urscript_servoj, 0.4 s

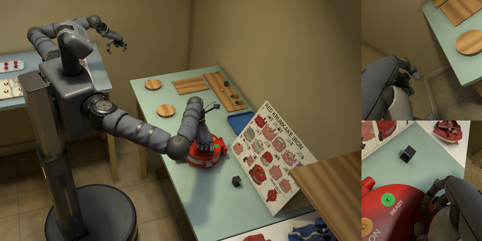R joints 80 64 -88 108 62 -116 142, 460 -417 78, 0 0 -100, -21 -98 0, 18, tips 16 23 107, 18 69 108, 7 45 63, -10 43 56, -22 42 51. L joints 124 94 -112 120 83 -65 18, 452 402 184, 0 0 -100, -98 18 0, 42, tips 15 -7 118, 15 -86 120, 7 -43 74, -10 -40 66, -21 -39 59. Torso joints 686. Base. Camera -355 -1297 1295, 45 60 -66, 82 -58 4
servoj([1.4047, 1.1142, -1.5295, 1.8835, 1.0866, -2.0215, 2.4787]) # right
rq_move(206) # right
set_thumb([0.016, 0.023, 0.107]) # right
set_index([0.018, 0.069, 0.108]) # right
set_middle([0.007, 0.045, 0.063]) # right
set_ring([-0.010, 0.043, 0.056]) # right
set_little([-0.022, 0.042, 0.051]) # right
servoj([2.1573, 1.6385, -1.9550, 2.0960, 1.4479, -1.1428, 0.3124]) # left
rq_move(143) # left
set_thumb([0.015, -0.007, 0.118]) # left
set_index([0.015, -0.086, 0.120]) # left
set_middle([0.007, -0.043, 0.074]) # left
set_ring([-0.010, -0.040, 0.066]) # left
set_little([-0.021, -0.039, 0.059]) # left
set_torso([0.686])
set_base([0.000, 0.000, 0.0000])

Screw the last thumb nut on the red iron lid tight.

servoj([1.4575, 1.2196, -1.6083, 2.0313, 0.9486, -1.8478, 2.1745]) # right
rq_move(208) # right
set_thumb([0.016, 0.024, 0.107]) # right
set_index([0.017, 0.070, 0.108]) # right
set_middle([0.007, 0.044, 0.069]) # right
set_ring([-0.010, 0.041, 0.062]) # right
set_little([-0.021, 0.040, 0.057]) # right
servoj([2.1602, 1.6404, -1.9516, 2.0994, 1.4491, -1.1481, 0.3135]) # left
set_ring([-0.010, -0.040, 0.065]) # left
set_torso([0.685])
set_base([0.000, 0.000, 0.0003])
